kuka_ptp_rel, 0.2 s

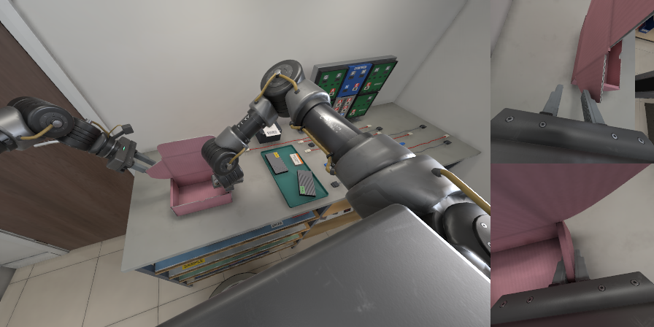R joints 96 6 -125 112 -66 -32 23, 514 -112 27, 46 -6 -89, -13 -99 0, 10. L joints 92 29 -96 75 -63 29 46, 602 137 148, -9 -54 -84, -99 12 2, 36. Torso joints 752. Base. Camera 119 -30 605, 60 -25 -76, -39 -92 0

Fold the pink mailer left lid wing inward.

R: PTP_REL {A1 0.02, A2 0.23, A3 -0.06, A4 0.22, A5 0.12, A6 -0.18, A7 -0.04}
R: GRIP(8.6)
L: PTP_REL {A1 -1.94, A2 1.22, A3 2.17, A4 1.31, A5 2.07, A6 0.77, A7 0.70}
L: GRIP(50.3)
